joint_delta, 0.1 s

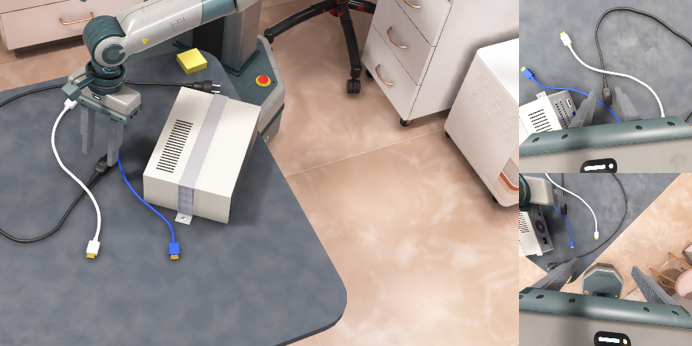R joints 114 6 -93 72 113 -97 68, 623 49 269, 0 0 -100, 0 -100 0, 128. L joints 105 29 -117 69 102 -68 39, 793 266 64, 19 1 -98, 4 -100 0, 46. Torso joints 568. Camera 1508 901 1254, -56 -23 -79, -50 86 10

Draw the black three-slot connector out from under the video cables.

L488498497496495511506500
